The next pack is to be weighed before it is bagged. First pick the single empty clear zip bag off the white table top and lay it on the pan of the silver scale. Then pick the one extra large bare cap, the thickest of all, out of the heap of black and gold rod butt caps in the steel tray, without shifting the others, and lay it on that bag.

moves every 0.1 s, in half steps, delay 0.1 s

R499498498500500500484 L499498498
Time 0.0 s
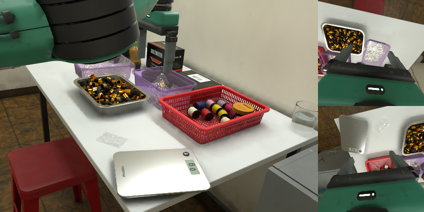C526 R502558422500600500444500583110e482514331 L422551525500600499445501584110e329508531

R489512501500496500500
R474536506500490500463
R460560512500480500500
R448576515500472500471
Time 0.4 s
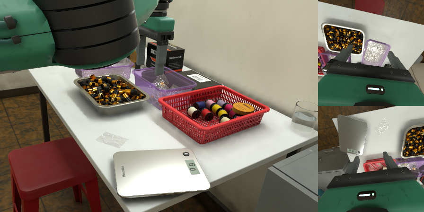C526 R498563423500600500440500580070e482515331 L422551525500600499445501584110e329508531

R444584516500466500500e507536512
R442586516500464500470e506536516 L498498499
R442590516500462500500e506540518
R446592515502462501495e505540522
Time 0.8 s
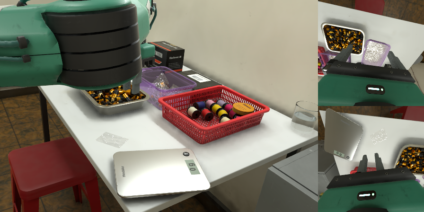C526 R487581427500600499422500563019e483523333 L422551525500600499445501584110e329508531

R453594515502464501500
R462594511500470500500
R473590507500478500500
R485578502
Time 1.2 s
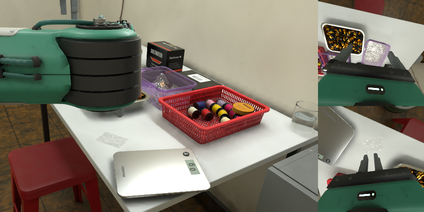C526 R478601430500600499409500542018e484532337 L422551525500600499445501584110e329508531

R494552498
R498520499502500501500
hold
hold
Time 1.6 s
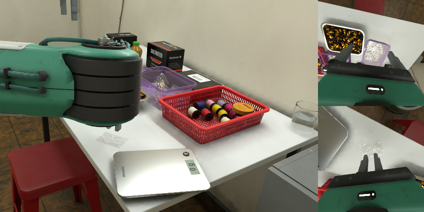C526 R477610430500600500408500540018e484538338 L422551525500600499445501584110e329508531

R499498498
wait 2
R499498496
hold
R499496498
hold
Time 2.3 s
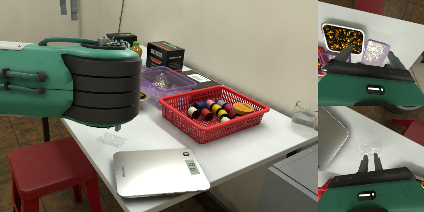C526 R477610430500600500408500540018e484538338 L422551525500600499445501584110e329508531

hold
R497518497
R497536497e499512510
R497542497e499516512
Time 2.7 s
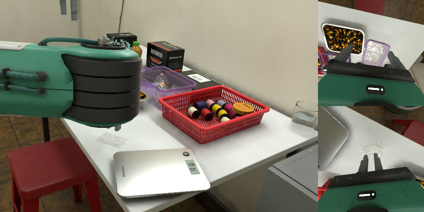C526 R476611430500600500408500540018e484539338 L422551525500600499445501584110e329508531

R497536497
R497528497
R499518498
R499510498
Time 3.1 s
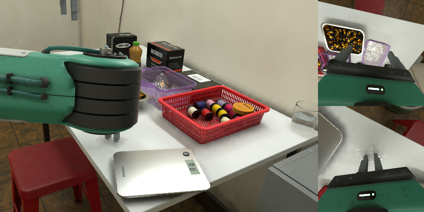C526 R476619429500600500408500540018e484542339 L422551525500600499445501584110e329508531

R497510497500500500491
R497510497498500499491
R499510498498500499493
hold
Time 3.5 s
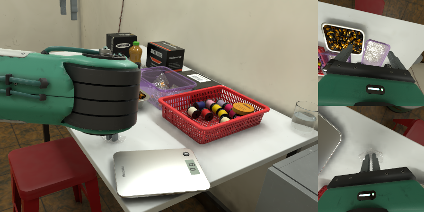C526 R476619430500600500408500540009e484542339 L421551525500600499445501584110e329508531

R499510496500498500495
hold
hold
hold
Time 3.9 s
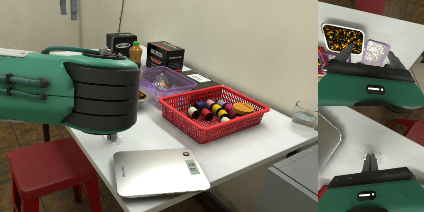C526 R476619430500600500408500539002e484542339 L421551525500600499445501584110e329508531

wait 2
R499484496
R502458494
R510430484
R523422469
R540442449e501472451
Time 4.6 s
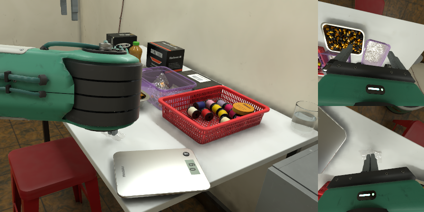C526 R477612428500600500408500539002e485539337 L422552525500600499445501584110e329508531

R557470432e498482435
R563490424e495492431
R566498422e493500432
R566496422
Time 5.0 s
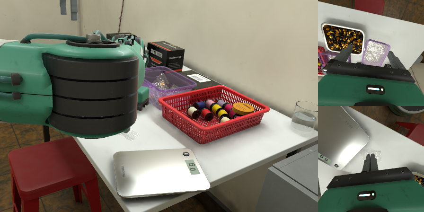C526 R488604415500600500408500539002e484534323 L421552525500600499445501584110e329508531

R564500422
R563512424
R556528434
R539542454
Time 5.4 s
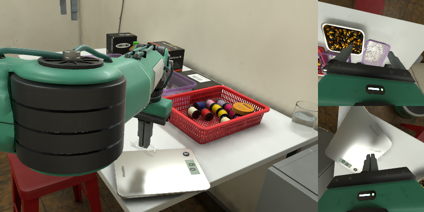C526 R502605399500600500408500539002e482535309 L422551525500600499445501584110e329509531

R519546476e499514496
R505538489
R501524498
R498512499
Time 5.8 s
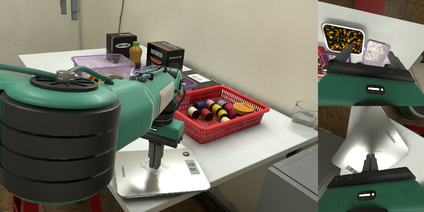C526 R507614393500600500408500539002e481538305 L422551525500600499445501584110e329508531

hold
hold
R498502499499502502524
hold
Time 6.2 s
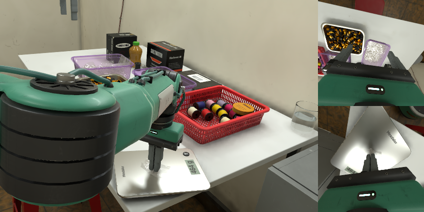C526 R507615393501600500408501539002e481539305 L422551525500600499445501584110e329508531

R498502499500500500500
hold
R498498499
R498474499
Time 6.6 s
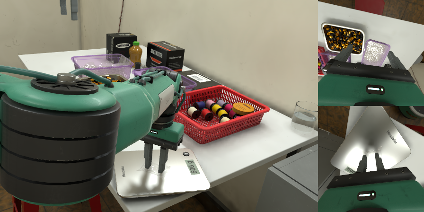C526 R507615393500600500408500539025e481539306 L422551525500600499445501584110e329508531

R497446505500502500500
R492418523500508500500
R486408544500516500500e509464537
R482424570500526500500e513468561
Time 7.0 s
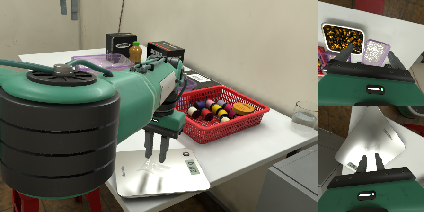C526 R507605395500600500409500542026e481536306 L422551525500600499445501584110e329508531

R476448591500532500503e515478585
R473476603500536500500e514488599
R474488607502540501500e509494600
R474494607502542501500e504498602
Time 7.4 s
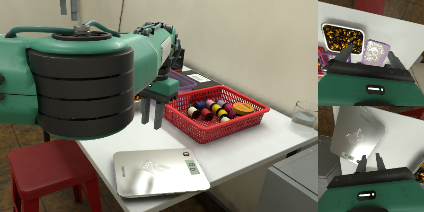C526 R503594413500600500421500561029e484530322 L422551525500600499445501584110e329508531

R474498609502542499500e499500607
R471498610502544499500e493498614
R472498608502546501503
R474498609502546501500
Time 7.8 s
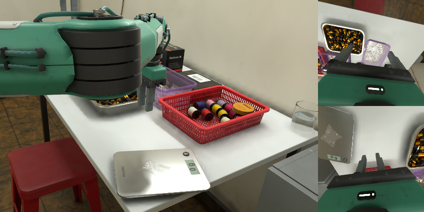C526 R498593436500600501443500582029e484529344 L422551525500600499445501584110e329508531

R474500609502544499500
R474498607502542499500
R475498605502540499500e458504613
R474498607501538498500e445504614
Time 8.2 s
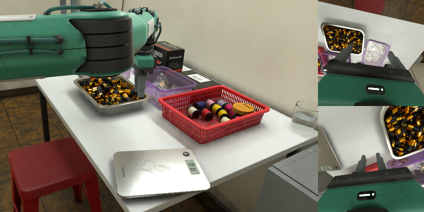C526 R492593460500600501473499596032e478531367 L422551525500600499445501584110e329508531

R474498607501534498500e435512622
R474502607502528499500e424518619
R478510600502522499500e410524621
R483530572
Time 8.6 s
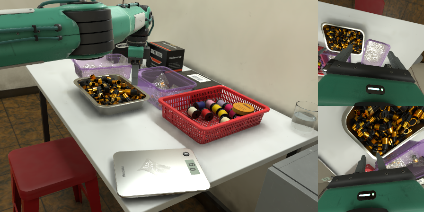C526 R487594483500600501499499600032e465532392 L421551525500600499445501584110e329508531

R489542543
R498532514502500499500
hold
hold
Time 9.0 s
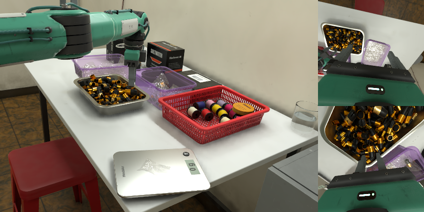C526 R484601495501600501504499600032e454538405 L422552525500600499445501584110e329508531

hold
R494514498 L499498498
R494530500
R494534498
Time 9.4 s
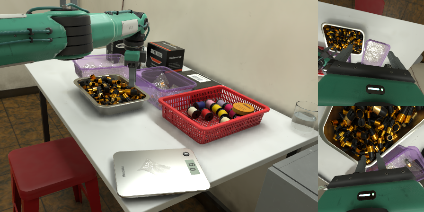C526 R484602495501600502504498600032e454539405 L421551525500600499445501584110e329508531

R499526498
R499518496
R497514495
R497508495
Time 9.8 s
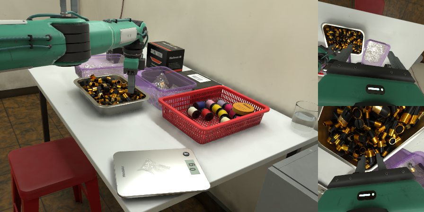C526 R484608495501600502504498600032e453543406 L422551525500600499445501584110e329508531

hold
hold
R499496496500500500494
hold
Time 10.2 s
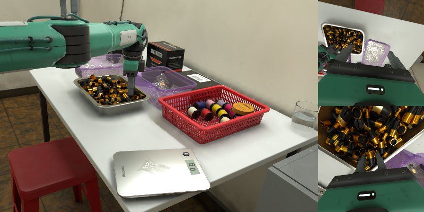C526 R484609495501600502504498600032e453543406 L422551525500600499445501584110e329508531

R499496496500500500494
hold
R497498497500500500494
R497498497
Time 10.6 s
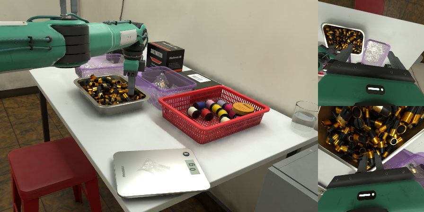C526 R484609495501600501504499600023e452543406 L422551525500600499445501584110e329508531

hold
hold
hold
hold
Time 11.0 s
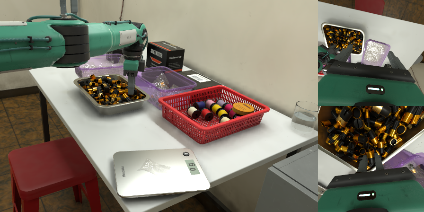C526 R484609495501600501504499600023e452543407 L422551525500600499445501584110e329508531

R498496493
hold
hold
hold
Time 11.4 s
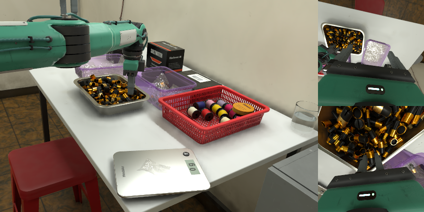C526 R484609495501600501504499600023e453543406 L422551525500600499445501584110e329508531

hold
R499486496
R499470496
R500446492
R501432482
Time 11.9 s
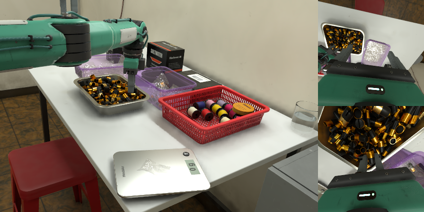C526 R484606495501600501504499600023e453542406 L422551525500600499445501584110e329508531

R509438451e549456449
R517452420
R523476396
R523494388
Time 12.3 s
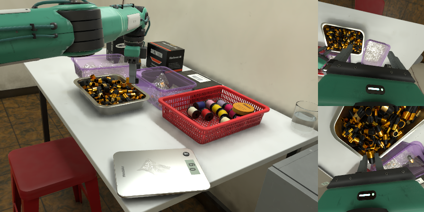C526 R486595486502600502504498600023e464533394 L421552525500600499445501584110e329508531

R524502386e559492391
R525502389e548492397
R523502388498500501500e539496397
R524506386e533498399
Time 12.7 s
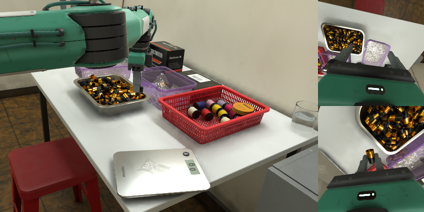C526 R491594463501600502504498600023e477530370 L422551525500600499445501584110e329508531

R525506387
R525504387
R526504385
R525504387498500501500
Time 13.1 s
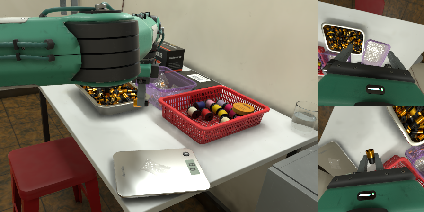C526 R496595440501600501504499600023e483529347 L422551525500600499445501584110e329508531

R525504387e502500403
R522504390e497496408
R522506390
R522512392
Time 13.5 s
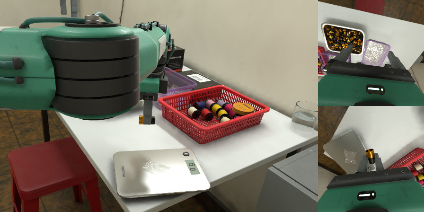C526 R501596416501600501504499600023e484529325 L422551525500600499445501584110e329508531

R522532400
R518550414
R512558445e492518467
R505554474e498516491
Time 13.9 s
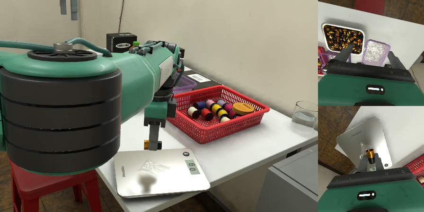C526 R506603395500600500504500600023e481533306 L422551525500600499445501584110e329508531

R500538492
R499524496
R499512498500500500500
hold
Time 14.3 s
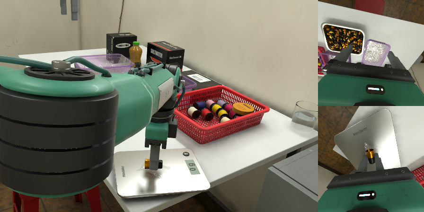C526 R507612392500600500504500600023e480536304 L422551525500600499445501584110e329509531

hold
R500498500500500500519
hold
R498498499
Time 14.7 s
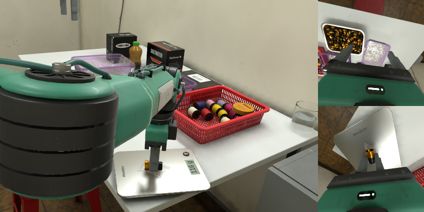C526 R507612392500600500504500600024e480536305 L422551525500600499445501584110e329509531

hold
R498494499
R498474499
R498448499
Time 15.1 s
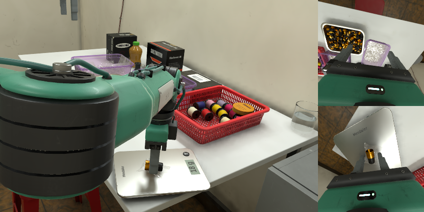C526 R507612392500600500504500600042e480536305 L422551525500600499445501584110e329509531

R498422499
R498408499
R498414499e498468499
R498430499e499470504
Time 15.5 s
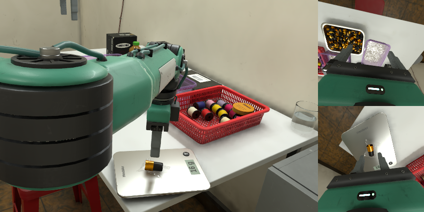C526 R507598392500600500504500600042e480532303 L422551525500600499445501584110e329509531

R498460499
hold
hold
hold
